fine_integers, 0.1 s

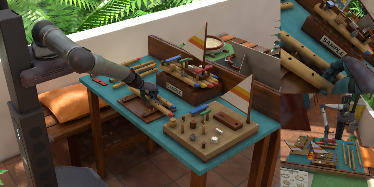R 463 -237 41, 11 -1 -99, 99 -2 11, 22, tips 15 29 124, 24 66 126, 6 66 125, -10 43 56, -22 42 51. Base. Camera -476 -1471 986, 50 70 -50, 80 -59 -3
46339,-23679,4102,21755,21390,1129,2179,1471,2893,12449,2358,6567,12582,629,6577,12515,-978,4332,5558,-2192,4156,5077,0,0,0

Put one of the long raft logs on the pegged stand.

46297,-23722,4076,21750,21398,1131,3164,1471,2193,12450,2358,7167,12482,629,7177,12515,-978,4232,5758,-2192,4056,5177,-2,-18,0
